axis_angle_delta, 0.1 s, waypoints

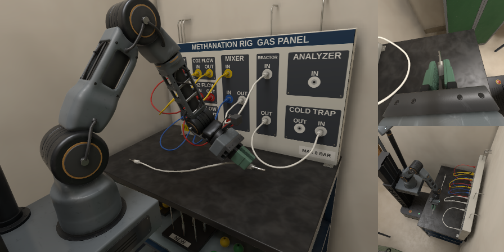R 422 -238 129, 0 -82 -57, -100 0 -1, 14. Base. Camera -157 -483 485, 74 57 -35, 58 -81 -10

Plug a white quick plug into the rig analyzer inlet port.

position: 1.5 -2.0 3.2; rotation: 0.03 -0.12 0.99 9.1; gripper: 0.0
base: 0.0 0.0 0.0
